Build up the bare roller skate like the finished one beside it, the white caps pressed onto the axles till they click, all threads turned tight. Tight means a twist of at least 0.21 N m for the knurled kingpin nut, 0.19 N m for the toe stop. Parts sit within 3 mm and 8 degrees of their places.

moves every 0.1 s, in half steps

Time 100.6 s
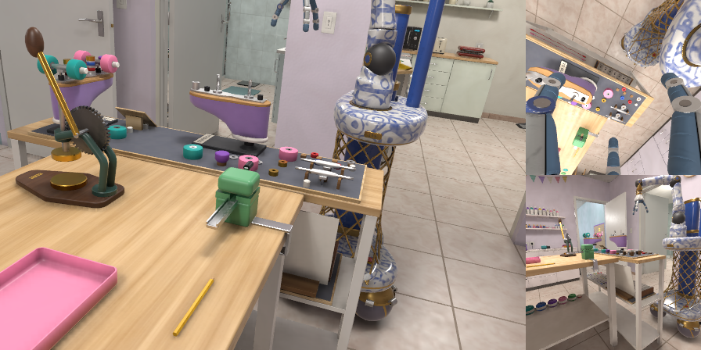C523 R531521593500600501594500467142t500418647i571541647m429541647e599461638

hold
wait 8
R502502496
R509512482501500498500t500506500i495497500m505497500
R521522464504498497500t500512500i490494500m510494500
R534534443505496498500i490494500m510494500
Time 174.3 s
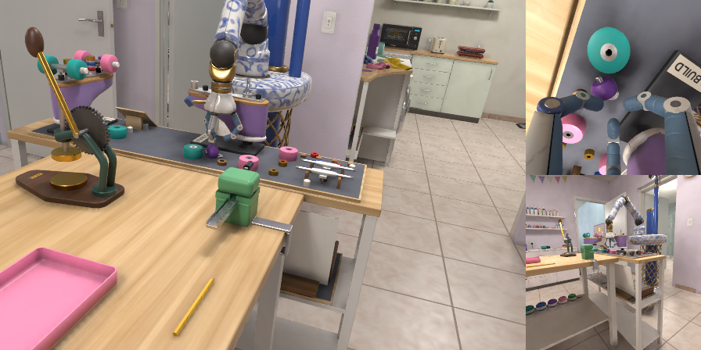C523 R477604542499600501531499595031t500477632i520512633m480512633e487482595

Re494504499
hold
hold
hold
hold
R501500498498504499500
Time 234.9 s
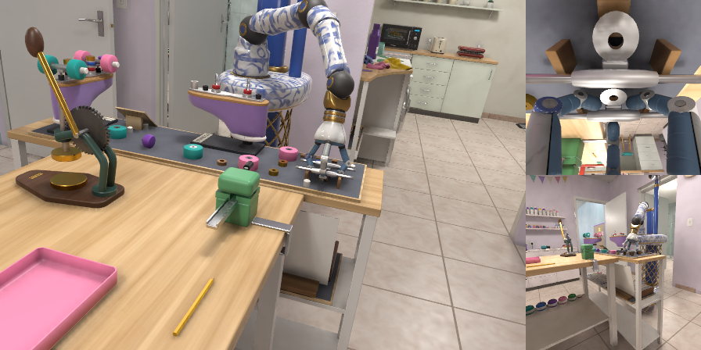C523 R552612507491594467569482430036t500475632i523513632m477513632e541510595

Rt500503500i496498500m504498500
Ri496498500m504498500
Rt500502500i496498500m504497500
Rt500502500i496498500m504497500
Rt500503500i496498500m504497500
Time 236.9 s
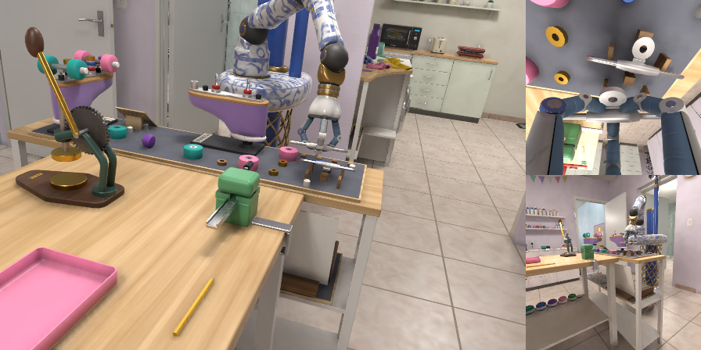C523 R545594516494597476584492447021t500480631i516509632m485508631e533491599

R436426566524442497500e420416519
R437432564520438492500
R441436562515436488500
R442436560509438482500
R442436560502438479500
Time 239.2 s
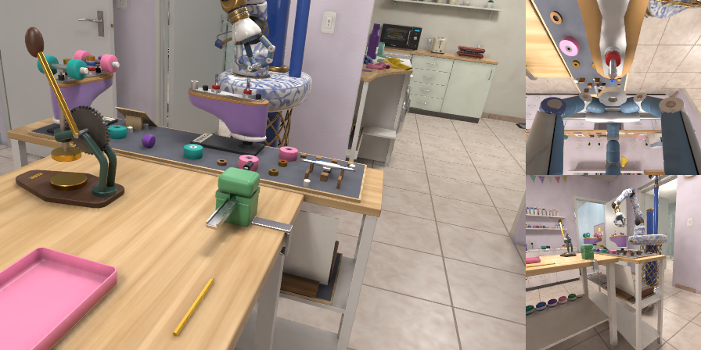C523 R503553562545588487567476571021t500480631i516509631m485508631e484452637

R500502500
R499506502501500503500
R497508501
R498508499501500503500
R498510499501500503500
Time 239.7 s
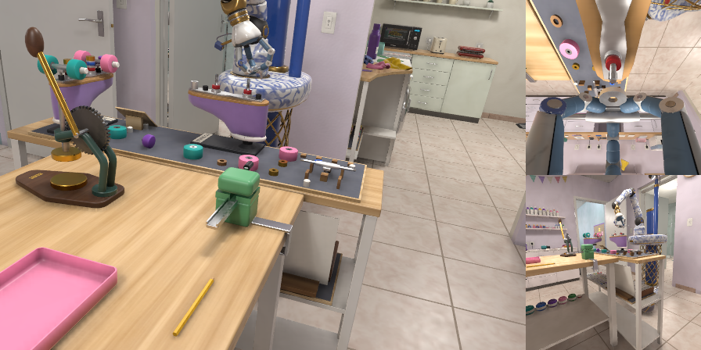C523 R503555562543589488567477571021t500480631i516509631m485508631e484452636

R499510502501500503500t500512492m513493493
R499508502503500504500
R498508499
R498510499501500503500
R497510501
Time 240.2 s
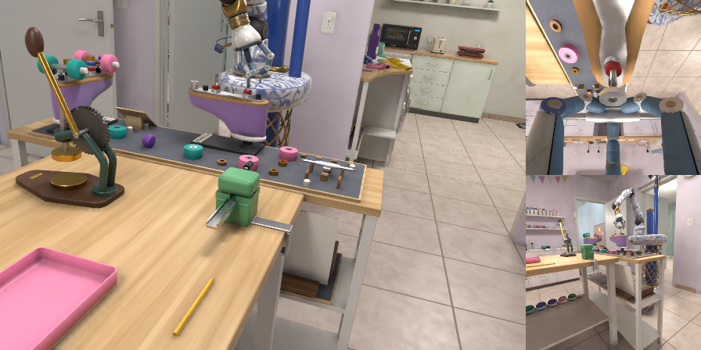C523 R502558562541591489568478570021t500480631i516509632m485508631e484453634

R499510502
R500508500
R500506500499500502500
R500506500
R500506500
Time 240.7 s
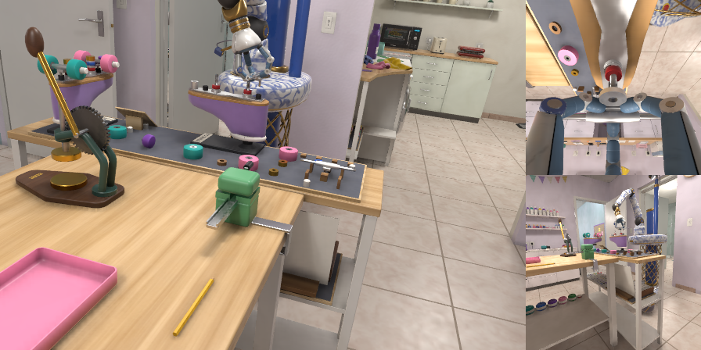C523 R502561562540591489568479570021t500480631i516509632m485508631e483454633

R500506500
R500506500
R499508502
R499510502e505502491
R500510500
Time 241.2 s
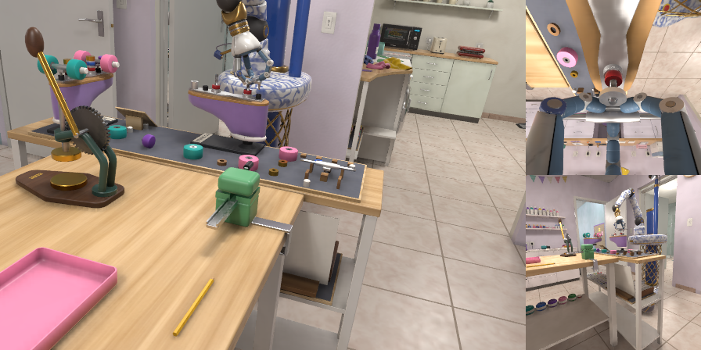C523 R502563563540591489568479570021t500480631i516509632m485508631e483454632

R501510498
R500510500
R499508502
R500508500
R500510500t500512491m512492493
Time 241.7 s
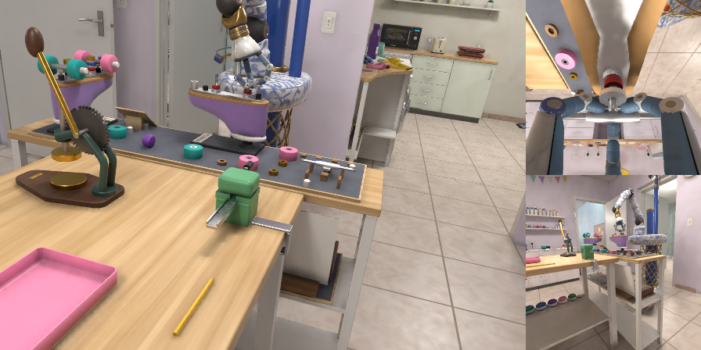C523 R502566562540591489568479570021t500480631i516509632m485508631e483455630

R500510500500498500500
R499510502500496500500
R499508502500494500500
R500506500
R500506500
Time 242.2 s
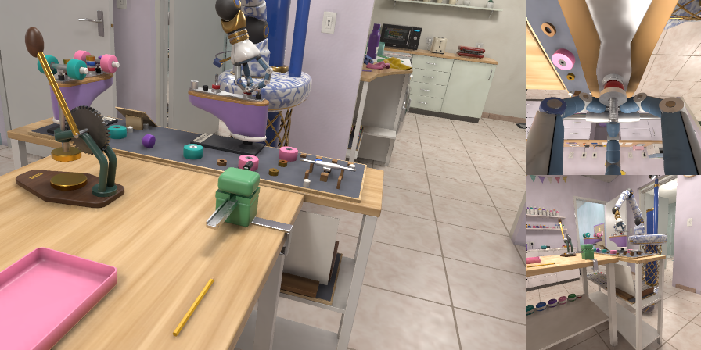C523 R503569563541591490565479573021t500480631i516509631m485508631e482456628

hold
hold
R500502500t500509494i488492492m509494496
Rt500503498i496497498m504498499
Rt500499500i501500500m501500500
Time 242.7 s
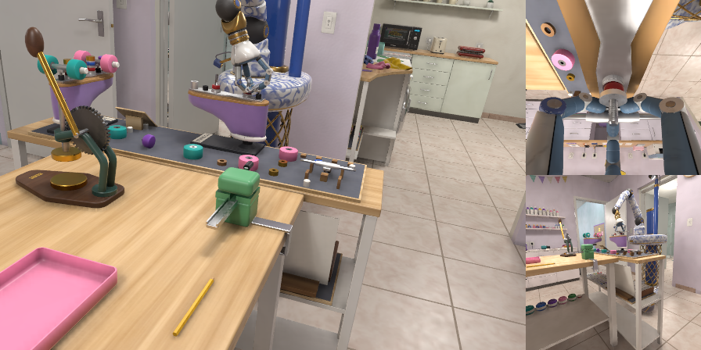C523 R503569563541591490565479573022t500480631i516509631m484508632e482456628

Rt500498500i501501500m500500499
Rt500498500i502501500m499501499
Rt500498500i502501500m499501499
Rt500494500i505503500m495503499
Rt500492501i508504501m491506500
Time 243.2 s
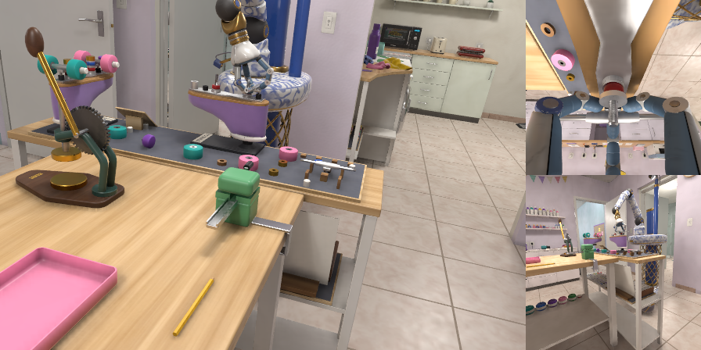C523 R503569563541591490565479573031t500475631i520512632m481511631e482456627

Rt500494501i506503501
Ri504502501m495503501
Rm499501501
hold
R499496502
R492484503
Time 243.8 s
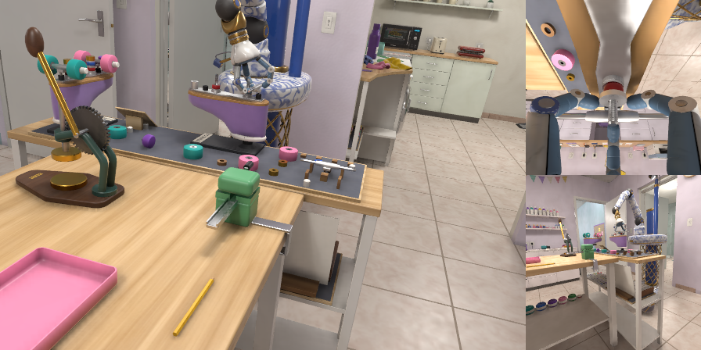C523 R502568563541591490565479573042t500470632i525514633m475515633e482456628

R487468504
R485448503504504502500
R490438497511512506500
R525456482519526512500
R561484464527540518500
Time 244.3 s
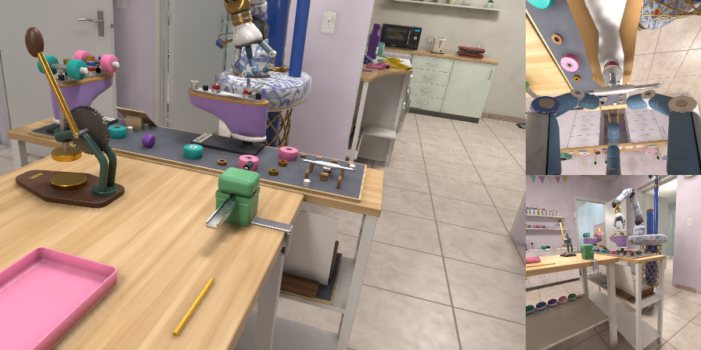C523 R503557561533594494577477560042t500471632i525514633m475515633e486453633

R581510457526548523500
R586528457521554524500
R584538460512556524500
R581544461506558523500
R577548464500558522500
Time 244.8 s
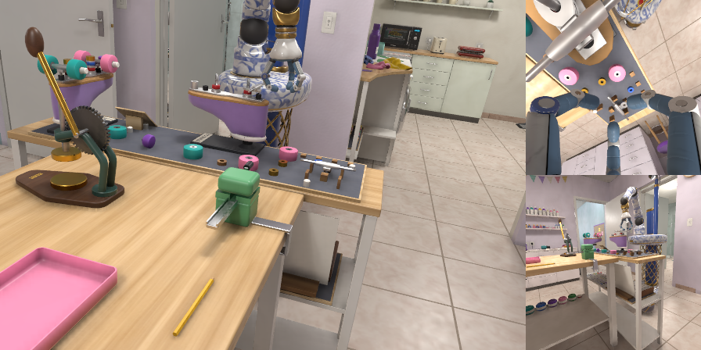C523 R525566549508600497599492510042t500471632i525514633m475515633e501460619

R575552464493560519500
R575554464485560515500
R575554464482560513500
R576556463477558506500e598548490
R575560460473556500500
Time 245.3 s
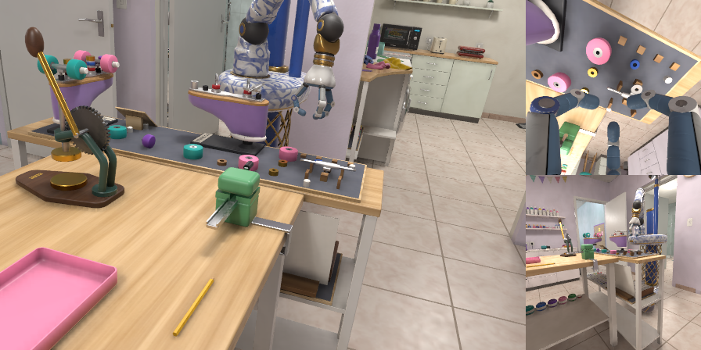C523 R546581538492598482590500456042t500471632i525514633m475515633e525472611

R568562461473550495500
R558562462475544492500
R542558468480534490500
R525550474485522490500
R509538482490514493500
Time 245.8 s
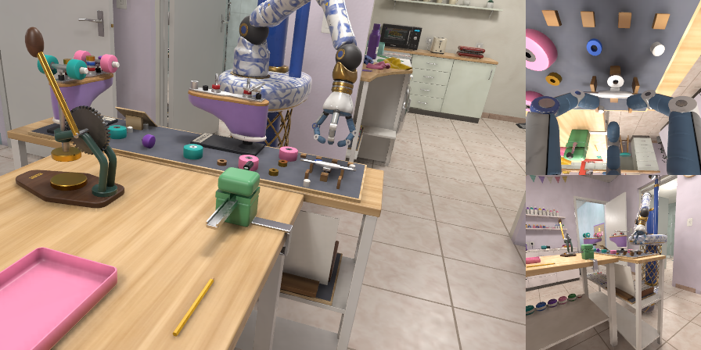C523 R559597529490594468570484431042t500471632i525514633m475515633e542487609

R501526489
R499514493498502499500
R497508496
hold
hold
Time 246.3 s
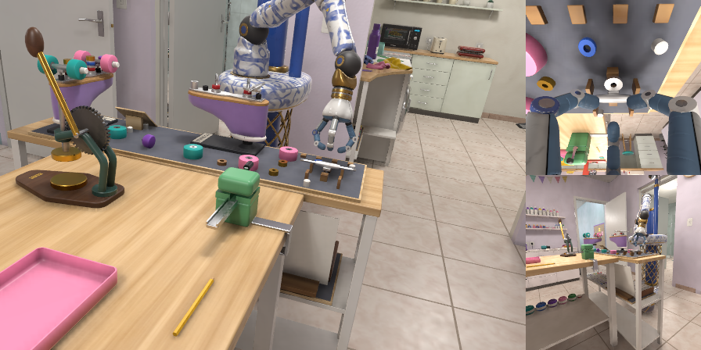C523 R559600528490594467569483430042t500471632i525514633m475515633e544490607

hold
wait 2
R498502499
R499506497
R499510497
R499510497
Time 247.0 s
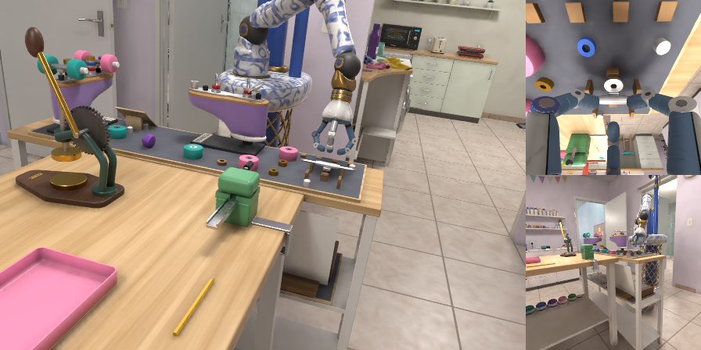C523 R558601527490594468569483430042t500471632i525514633m475515633e544491607

R499510497
R499510497
R500510496
R500510496
R499510497
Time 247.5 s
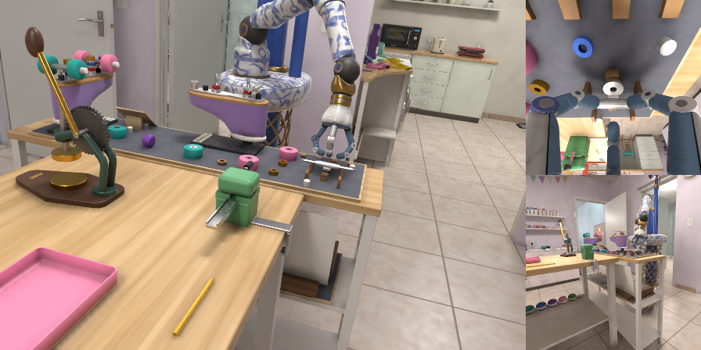C523 R558604526490594468569483430042t500471632i525514633m475515633e544493605

R499510497
R499510497
R497510496
R497510496
R499510497
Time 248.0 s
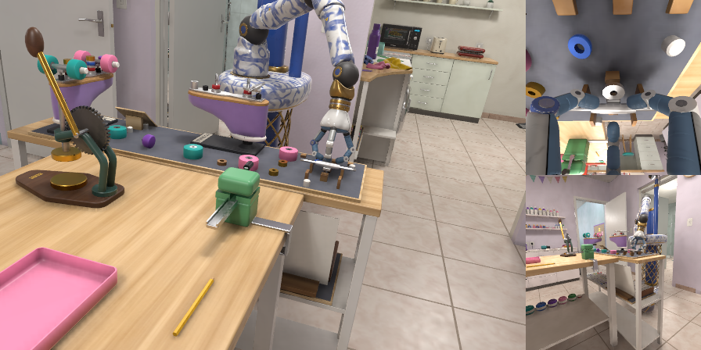C523 R558607525490594468569483430042t500471632i525514633m475515633e544495604

R499510497
R499510497
R500510496
R498510495
R497510496
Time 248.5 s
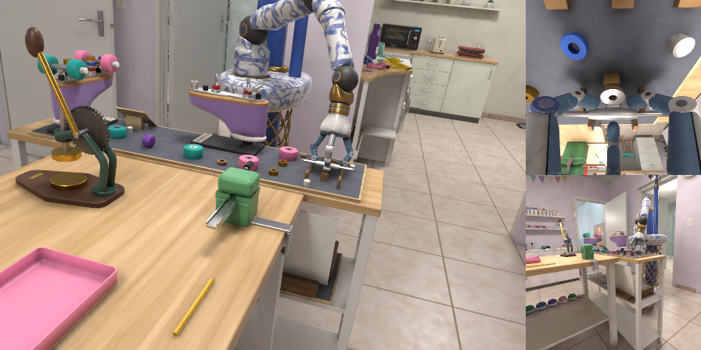C523 R558610524490594468569483430042t500471632i525514633m475515633e544498603

R498508499
R499506497
hold
R500500500
hold
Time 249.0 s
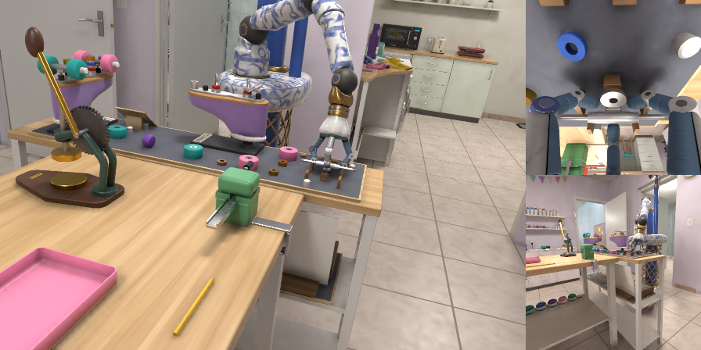C523 R557612523490594468569483430042t500471632i525514633m475515633e544499602

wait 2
Rt500504500i497499500m503498500
Rt500506500i495498500m504497500
hold
Rt500504500i496497500m504498500
Ri496497500m504498500
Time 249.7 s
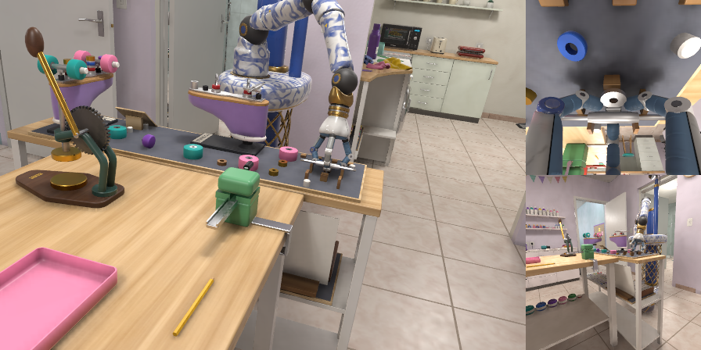C523 R558612523490594468569483430032t500476632i521512633m479512633e544499602

Rt500502500i496497500m504498500
Rt500497500i500500499m504498500
Rm504498500
Ri502501500m504498500
Rt500501500i499500500m501500500
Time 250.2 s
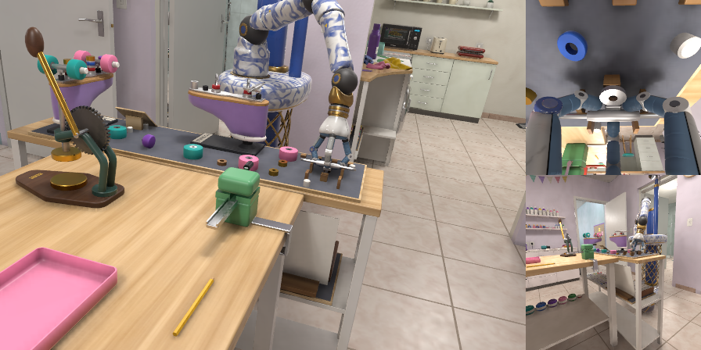C523 R557612523490594468569483430029t500474632i520511632m483510633e544499602

Rt500507497i492495496m507496495
Rt500512494i485492491m512493490
Rt500514493i482490488m516490487
Rt500510495i485492490
Rm517491487
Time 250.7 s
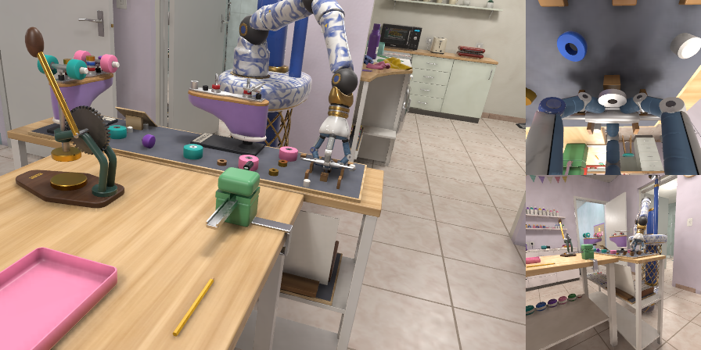C523 R558612523490594468569483430021t500480630i516509630m484508632e544499602

hold
Rt500505498i491495495m512494492
hold
R500496500m512494491
R500480500500502500500
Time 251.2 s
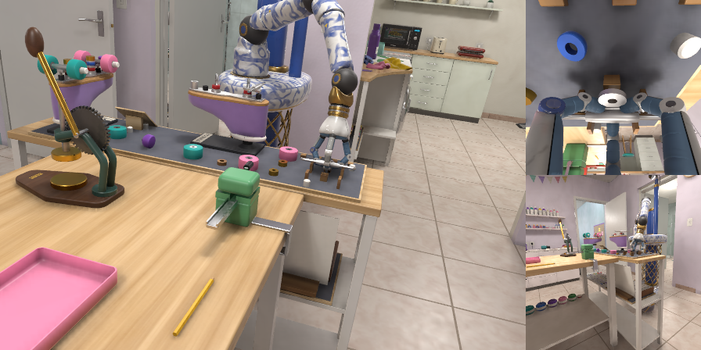C523 R558611523490594468569483430021t500480631i516509631m484508632e544499602

R495462502500504500500
R484444505500512500500
R466430505503522499500t500506497i490495494m513494490
R436428505504538500500t500508496i488494493m515493489
R410434503506550501500t500509495i486493491m516492487
